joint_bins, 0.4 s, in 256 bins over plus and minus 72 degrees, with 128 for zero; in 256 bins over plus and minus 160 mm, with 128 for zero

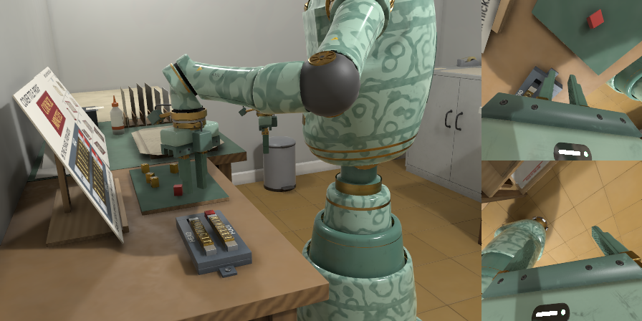R joints -28 53 6 112 74 -88 41, 250 -442 745, 0 1 -100, -1 -100 -1, 110. L joints 40 63 -45 114 103 -113 36, 404 344 886, 0 1 -100, -67 -74 0, 26. Torso joints 339. Base. Camera 270 1151 1181, 5 -95 -29, -100 -3 -5

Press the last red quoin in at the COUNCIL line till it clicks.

128 128 128 128 128 128 128 255 146 102 112 112 125 120 207 60 128 128 128 128
